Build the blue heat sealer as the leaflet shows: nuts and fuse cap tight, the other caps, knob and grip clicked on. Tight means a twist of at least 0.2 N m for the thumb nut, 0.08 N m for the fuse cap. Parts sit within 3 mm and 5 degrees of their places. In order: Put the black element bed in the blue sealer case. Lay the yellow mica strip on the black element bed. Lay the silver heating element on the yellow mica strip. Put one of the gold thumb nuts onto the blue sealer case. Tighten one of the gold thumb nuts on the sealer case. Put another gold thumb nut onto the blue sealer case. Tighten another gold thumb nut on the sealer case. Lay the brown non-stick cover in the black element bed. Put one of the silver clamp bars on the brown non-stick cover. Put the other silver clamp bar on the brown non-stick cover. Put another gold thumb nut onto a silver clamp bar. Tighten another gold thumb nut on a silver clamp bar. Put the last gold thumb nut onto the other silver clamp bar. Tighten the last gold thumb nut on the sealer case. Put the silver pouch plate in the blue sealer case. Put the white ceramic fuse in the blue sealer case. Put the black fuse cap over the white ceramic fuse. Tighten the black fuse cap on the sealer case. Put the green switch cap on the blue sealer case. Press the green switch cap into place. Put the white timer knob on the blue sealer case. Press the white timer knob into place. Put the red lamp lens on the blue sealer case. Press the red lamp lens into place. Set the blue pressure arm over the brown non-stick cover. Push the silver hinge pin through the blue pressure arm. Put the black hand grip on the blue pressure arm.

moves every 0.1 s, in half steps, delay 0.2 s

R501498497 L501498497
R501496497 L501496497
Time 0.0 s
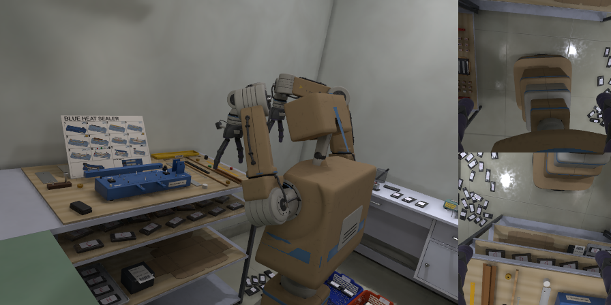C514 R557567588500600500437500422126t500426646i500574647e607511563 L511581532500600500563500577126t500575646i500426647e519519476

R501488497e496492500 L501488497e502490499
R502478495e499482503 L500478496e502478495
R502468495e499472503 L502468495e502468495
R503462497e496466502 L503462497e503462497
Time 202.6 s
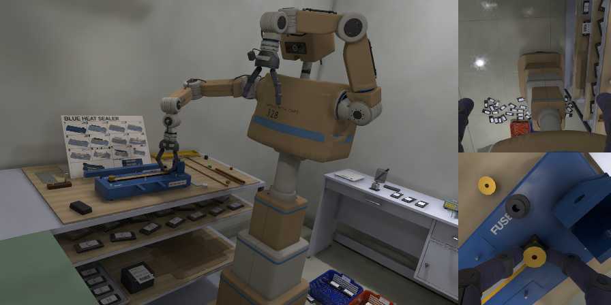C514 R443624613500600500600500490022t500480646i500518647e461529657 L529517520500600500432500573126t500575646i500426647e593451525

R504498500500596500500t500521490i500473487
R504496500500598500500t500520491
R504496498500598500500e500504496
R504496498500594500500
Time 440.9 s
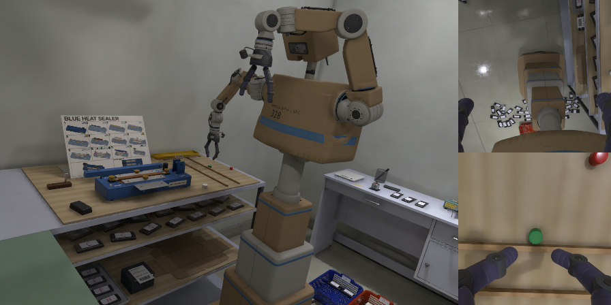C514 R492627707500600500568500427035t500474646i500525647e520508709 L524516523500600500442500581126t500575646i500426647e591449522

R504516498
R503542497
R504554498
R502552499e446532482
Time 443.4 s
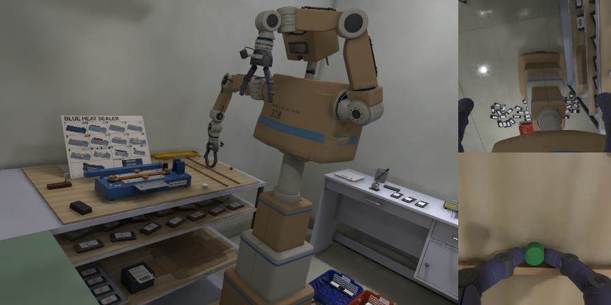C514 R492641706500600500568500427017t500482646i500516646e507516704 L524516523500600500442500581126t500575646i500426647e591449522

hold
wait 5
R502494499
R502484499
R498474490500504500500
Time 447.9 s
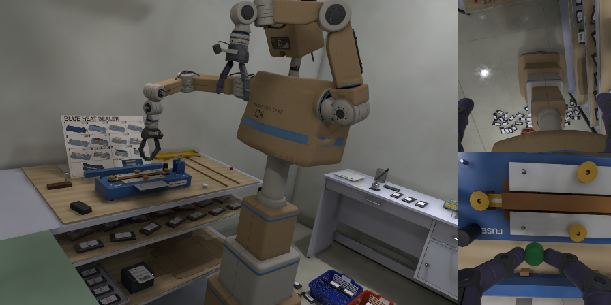C514 R418612606500600500427499432016t500483646i500515646e449520644 L500516501500600500442500581126t500575646i500426647e567449499

B546506500
B546506499
Rt500513495i500484494 B544506499
B543506499
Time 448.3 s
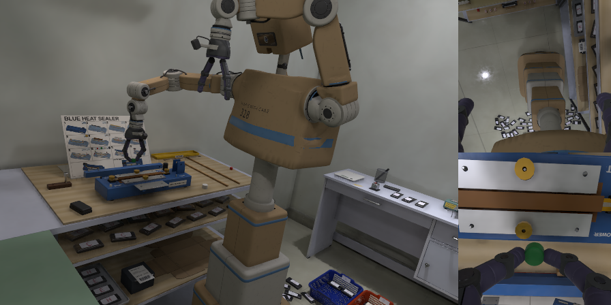C514 R403612593500600500427500432016t500483646i500515646e435520631 L486516488500600500442500582126t500575646i500426647e553449486

B540506499
B536505499
R505496502 B533505500
B529504500
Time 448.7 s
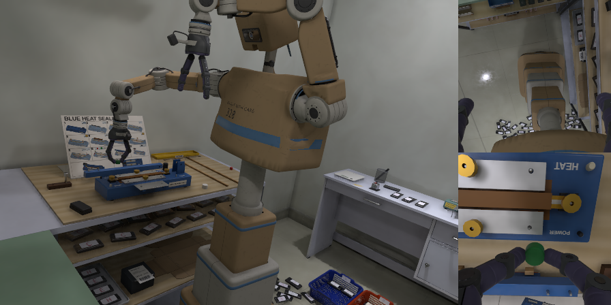C514 R391612582500600500427500432016t500483645i500516646e422520620 L473516476500600500442500582126t500575646i500426647e540449474

B525503500
B521503499
B515502499
B509501500
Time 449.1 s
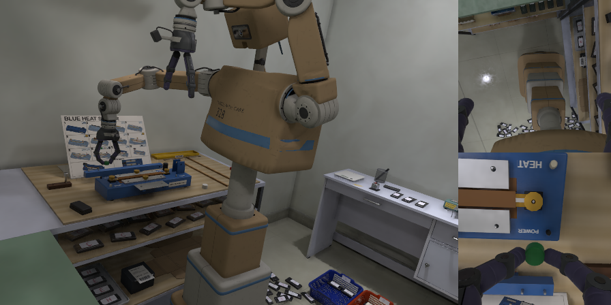C514 R383612574500600500427500432016t500483645i500516646e414520612 L465516469500600500442500582126t500575646i500426647e532449466

hold
hold
hold
hold
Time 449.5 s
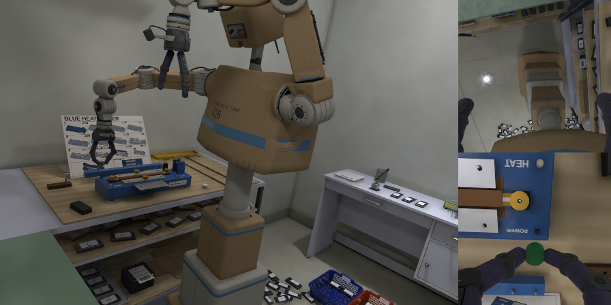C514 R381612573500600500427499432016t500483645i500516646e413520611 L463516467500600500442500582126t500575646i500426647e530449465

hold
hold
hold
hold
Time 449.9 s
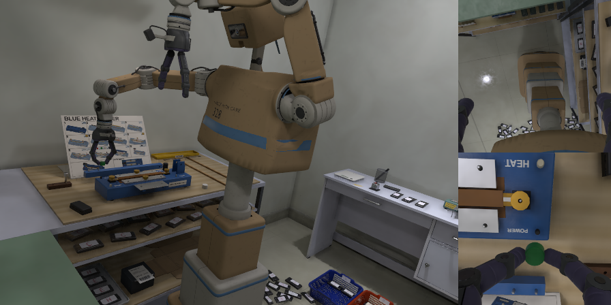C514 R381612573500600500427500432016t500483645i500516646e412520610 L463516467500600500442500582126t500575646i500426647e530449465

R505508498
R504522494
R503532492500498500500
R503534492
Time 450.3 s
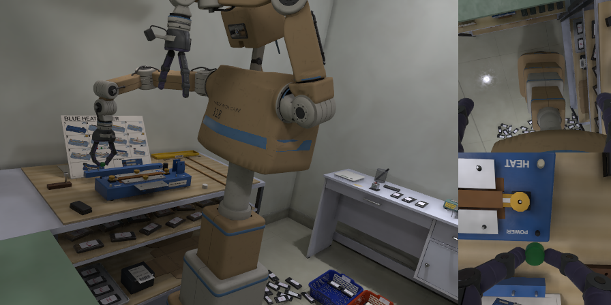C514 R381614572500600500427500432016t500483645i500516646e412522610 L463516467500600500442500582126t500575646i500426647e530449465

R506530493
R506524495501498502500
hold
R504500500500500500500
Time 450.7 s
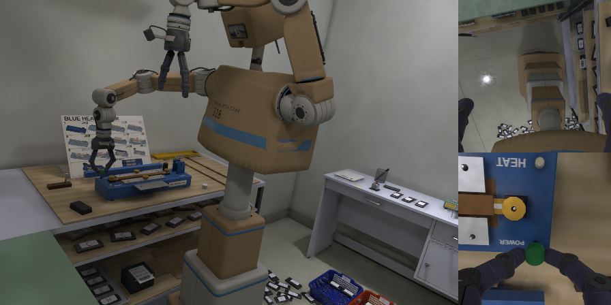C514 R382622571500600500427500431016t500483645i500516646e412525607 L463516467500600500442500582126t500575646i500426647e530449465

hold
R502496499
R502496499
R502498499501500502500
R500504500506500504500
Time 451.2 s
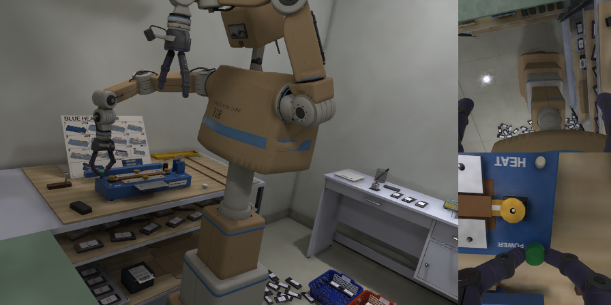C514 R382622571500600500427500431016t500483645i500516646e412525607 L463516467500600500442500582126t500575646i500426647e530449465

R500508500509500505500
R502508499508500503500
R502508499
R503508501
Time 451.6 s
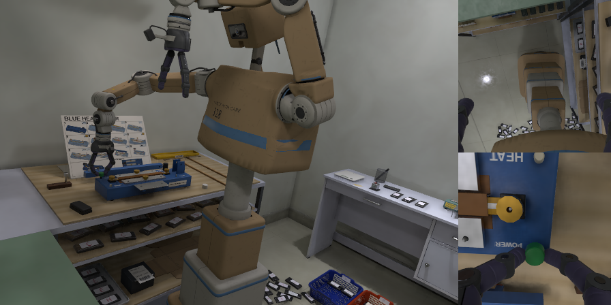C514 R381624571498600504427501431016t500483645i500516646e411526604 L463516467500600500442500582126t500575646i500426647e530449465

R503508501
R504508500
R504508498
hold
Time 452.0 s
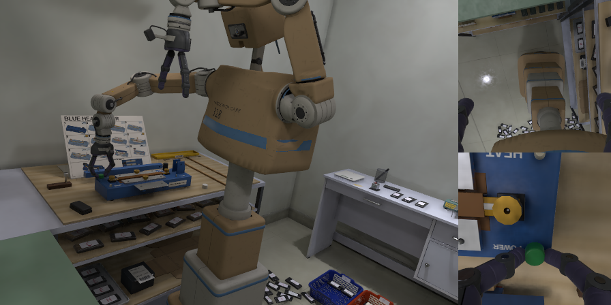C514 R381626571498600505427502431016t500483645i500516646e411528603 L463516467500600500442500582126t500575646i500426647e530449465

hold
hold
Rt500506498i500492498
R503500501t500501500i500499500
R503498501t500498500i500502500
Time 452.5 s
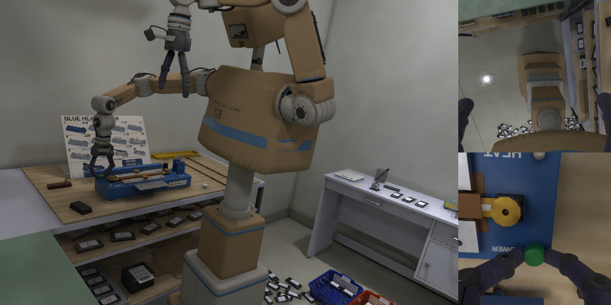C514 R381627571497600505427501431016t500483645i500515646e411528603 L463516467500600500442500582126t500575646i500426647e530449465

R503496501t500496500i500504500
R504488500t500494500i500507500
R504478500t500494500i500508501
R504472498t500497500i500505501
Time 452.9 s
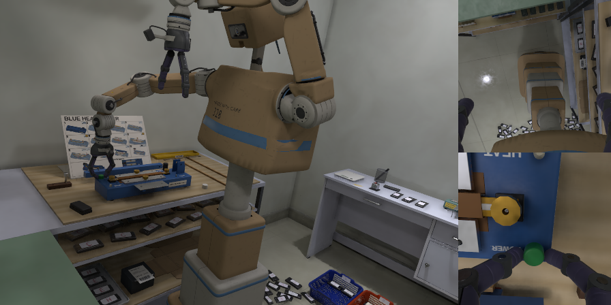C514 R381626571498600505427502431024t500479646i500519646e411528603 L463516467500600500442500582126t500575646i500426647e530449465

R501474497498500501500
R488484483490500502500
R475492474484500503500
R482500479487500501500
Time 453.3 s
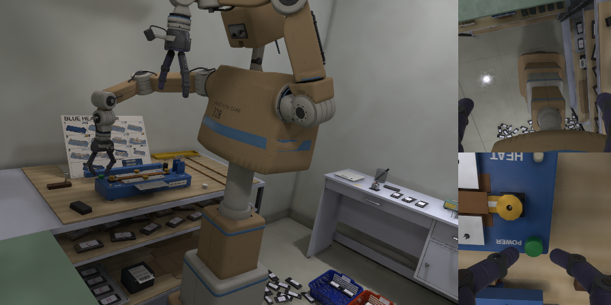C514 R379622570497600502427499431032t500475646i500524647e411526605 L463516467500600500442500582126t500575646i500426647e530449465

R496504491
R504506498
R504508500
R504508498
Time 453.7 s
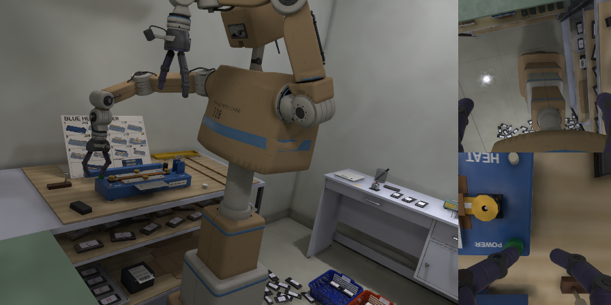C514 R377623567497600496427495431032t500476645i500524647e411526604 L463516467500600500442500582126t500575646i500426647e530449465

R502508499t500499501
hold
Rt500499502
Rt500498502
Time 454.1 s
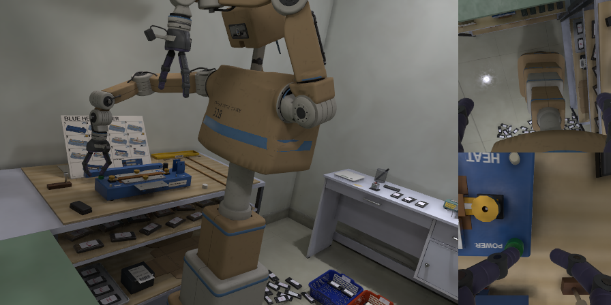C514 R377623567497600497427496431031t500476645i500524647e411527604 L463516467500600500442500582126t500575646i500426647e530449465

hold
R504502500t500493502i500505500
R512480497499496503500t500492502
R530456493501490502500t500491501
R566450481501474502500t500497500e504472524
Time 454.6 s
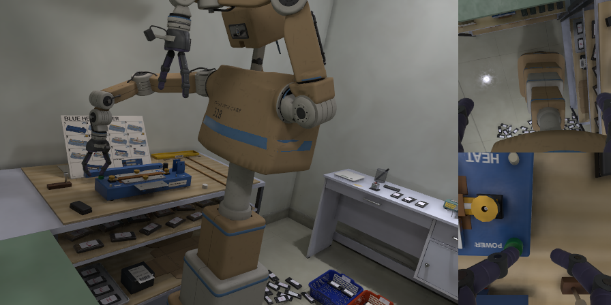C514 R377622567497600497428495431039t500471647i500527647e411526604 L463516467500600500442500582126t500575646i500426647e530449465

R603462472502460499500t500501499
R622478465504454498500
R624490464505450498500t500502499
R621504466505452496500
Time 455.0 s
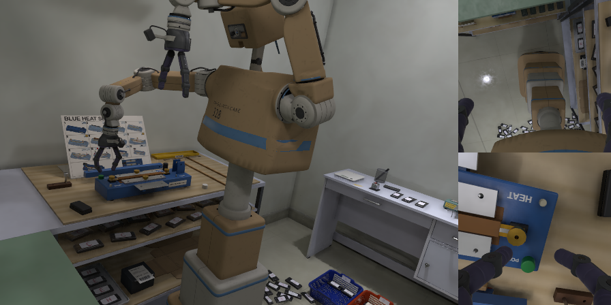C514 R396614561496600497448496415043t500469647i500529647e412522609 L463516467500600500442500582126t500575646i500426647e530449465

R614514467504454494500e486508454
R592524475503464497500e487510451
R563530483501476497500e492514462
R532522492501490497500
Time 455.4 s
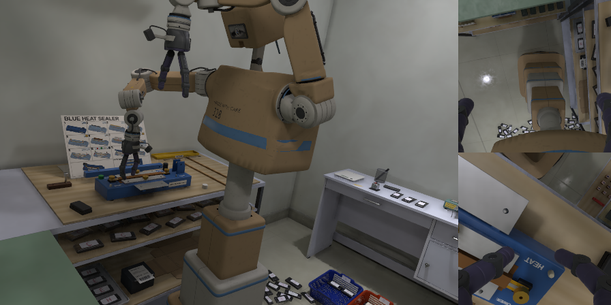C514 R418617555499600500478500402042t500470646i500529647e410524601 L463516467500600500442500582126t500575646i500426647e530449465

hold
hold
hold
hold
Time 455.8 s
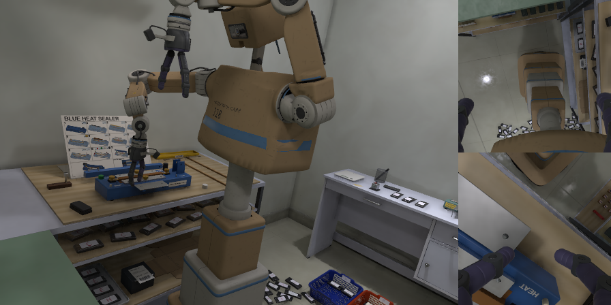C514 R422621554500600500482500402042t500470646i500529647e409526599 L463516467500600500442500582126t500575646i500426647e530449465

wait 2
R501498497
hold
R502496499500498500500
hold
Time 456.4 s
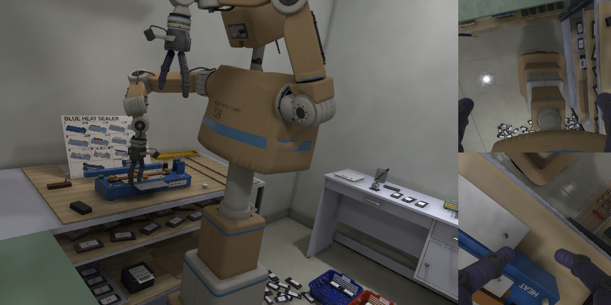C514 R422621554500600500482500402042t500470646i500529647e409526598 L463516467500600500442500582126t500575646i500426647e530449465

hold
B496500496
B484500485
B469501471
